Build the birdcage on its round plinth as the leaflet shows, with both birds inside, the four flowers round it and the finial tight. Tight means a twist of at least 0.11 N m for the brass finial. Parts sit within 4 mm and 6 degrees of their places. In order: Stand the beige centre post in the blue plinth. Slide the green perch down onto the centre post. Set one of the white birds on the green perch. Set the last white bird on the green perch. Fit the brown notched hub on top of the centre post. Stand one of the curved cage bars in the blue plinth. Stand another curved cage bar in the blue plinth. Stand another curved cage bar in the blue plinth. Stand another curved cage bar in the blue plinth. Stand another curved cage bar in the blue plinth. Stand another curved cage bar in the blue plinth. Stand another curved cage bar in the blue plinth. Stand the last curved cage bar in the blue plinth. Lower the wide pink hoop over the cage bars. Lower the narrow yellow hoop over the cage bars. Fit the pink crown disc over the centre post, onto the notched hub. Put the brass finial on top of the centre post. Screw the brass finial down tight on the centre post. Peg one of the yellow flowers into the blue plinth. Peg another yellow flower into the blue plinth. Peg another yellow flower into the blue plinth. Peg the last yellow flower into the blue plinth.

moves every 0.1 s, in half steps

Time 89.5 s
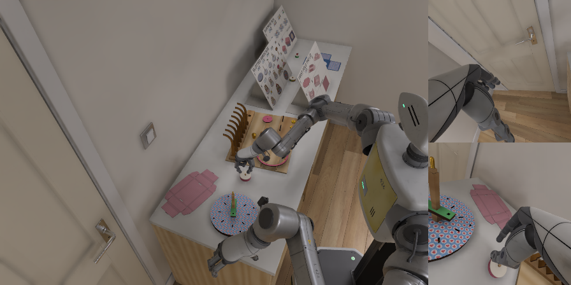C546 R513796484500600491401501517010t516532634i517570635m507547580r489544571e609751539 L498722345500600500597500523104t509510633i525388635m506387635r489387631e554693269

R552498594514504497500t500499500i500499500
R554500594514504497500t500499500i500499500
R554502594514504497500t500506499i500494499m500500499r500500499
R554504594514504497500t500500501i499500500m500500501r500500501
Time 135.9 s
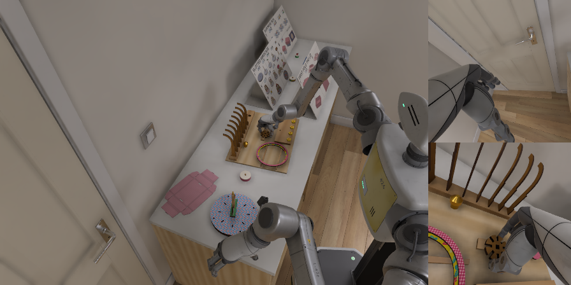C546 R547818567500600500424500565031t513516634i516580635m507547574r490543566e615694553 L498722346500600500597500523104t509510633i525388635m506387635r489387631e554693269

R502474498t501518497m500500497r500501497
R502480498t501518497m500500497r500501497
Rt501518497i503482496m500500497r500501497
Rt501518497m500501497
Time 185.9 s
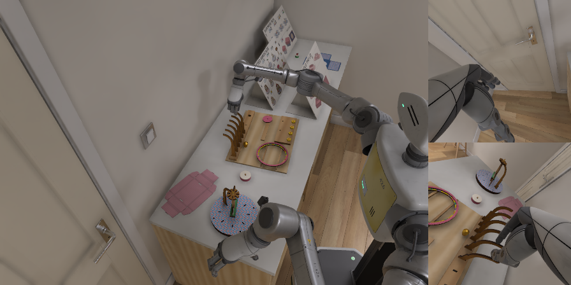C546 R508775568495599510463507407005t516535634i517566635m507547580r489543571e592719546 L498722346500600500597500523104t509510633i525388635m506387635r489387631e554693269

R518502521493490517500
R515500515495492512500
R509498509499496508500
R506498503
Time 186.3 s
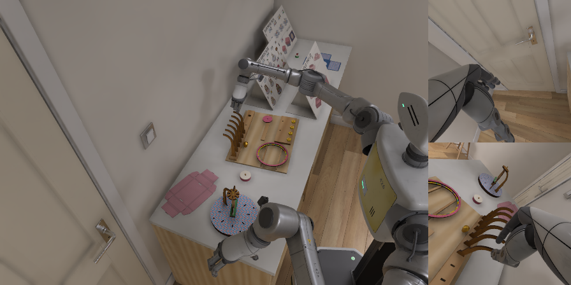C546 R511776572485599505468500405005t516535634i517566635m507547580r489543571e595720546 L498722346500600500597500523104t509510633i525388635m506387635r489387631e554693269

hold
R502496496500500500500
hold
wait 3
R503496494
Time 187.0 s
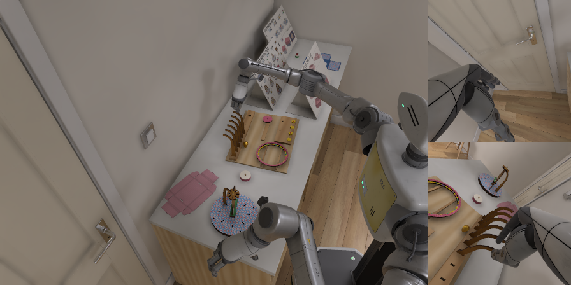C546 R511776572484599505468500405005t516535634i517566635m507547580r489543571e595720546 L498722346500600500597500523104t509510633i525388635m506387635r489387631e554693269

hold
hold
hold
R504514498
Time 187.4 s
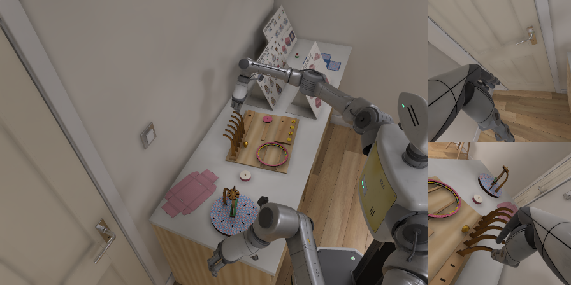C546 R511776572484599505468500405005t516535634i517566635m507547580r489543571e595720547 L498722345500600500597500523104t509510633i525388635m506387635r489387631e554693269

R504530498
R504532498
R504524498
R504512498
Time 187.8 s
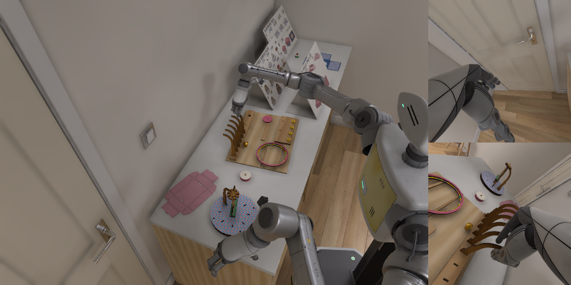C546 R511782572484599505468500405005t516535634i517566635m507547580r489543571e594723545 L498722346500600500597500523104t509510633i525388635m506387635r489387631e554693269

hold
hold
R502498498t500501500i500499500
R502498498t501504500i500496500
hold
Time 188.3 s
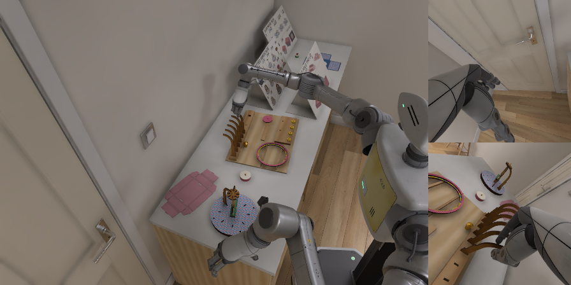C546 R511783572484599505468500405005t516535634i517565635m507547580r489543571e594723545 L498722345500600500597500523104t509510633i525388635m506387635r489387631e554693269

Rt500504500i500496500
Rt500503500i500496500
Rt500503500i500496500
Rt501503500i501495500
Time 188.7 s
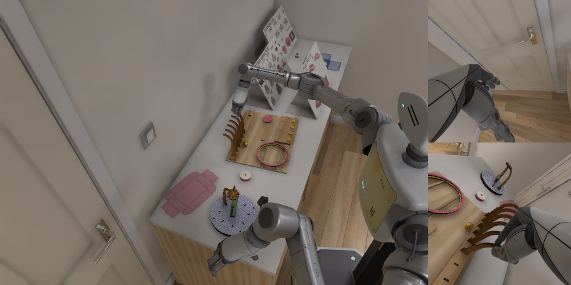C546 R511783572484599505468500405000t517540634i517560636m507547580r489543571e594723545 L498722345500600500597500523104t509510633i525388635m506387635r489387631e554693269

Rt501503500i501495500
Rt500504499i501495498
Rt501515494i502485493m500500497r500500498
Rt503525489i505476488r500500497
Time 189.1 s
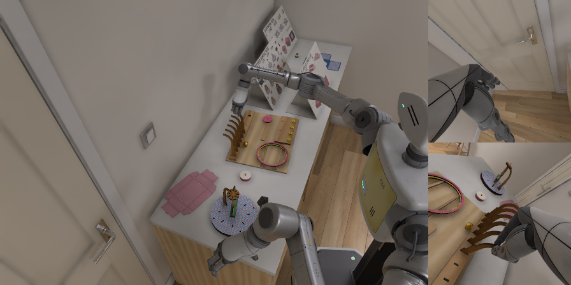C546 R511783572484599505468500405000t517541634i518558636m507547580r489543571e594723545 L498722345500600500597500523104t509510633i525388635m506387635r489387631e554693269

Rt503526488i505474487m500500496r500500497
Rt502526489m500500497r500500497
Rt502525489i505474487m500500497r500500497
Rt503525489m500500497r500500497
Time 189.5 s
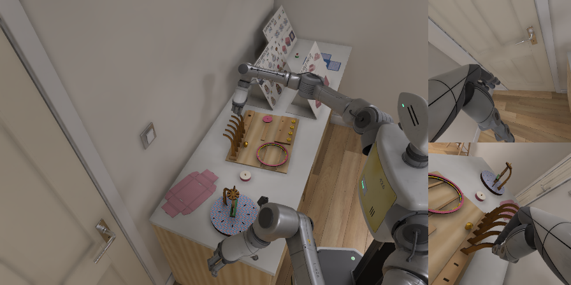C546 R511783572484599505468500405000t517543634i518557635m507547575r489544566e594723545 L498722345500600500597500523104t509510633i525388635m506387635r489387631e554693269

R504490498t503525489m500500497r500501497
R504482498t503525489m500500497r500501497
R502478498t503525489m500500497r500501497
R502476496t503525489m500500497
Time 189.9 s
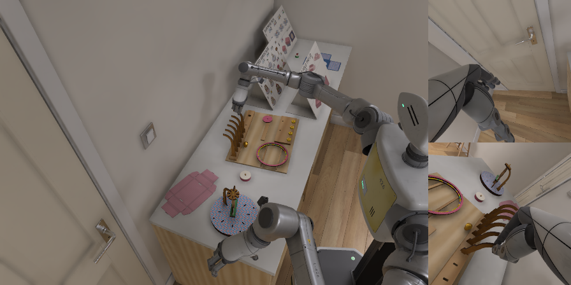C546 R511780573484599505468500405000t517543634i518557635m507547571r489545563e595722546 L498722346500600500597500523104t509510633i525388635m506387635r489387631e554693269

R502478496t503525489m500501497r500501498
R504480498t503525489
Rt503525489m500501499r500502499
R502494498t503525489m500501499
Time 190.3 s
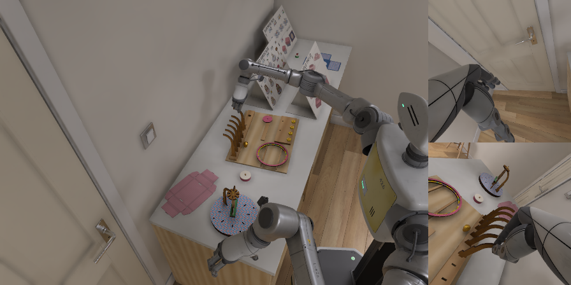C546 R511777572484599506468500405000t517543634i518557635m507548568r489546561e595721546 L498722345500600500597500523104t509510633i525388635m506387635r489387631e554693269

Rt503525489
Rt503525489
R503496494t503525489
R509488485t503525489
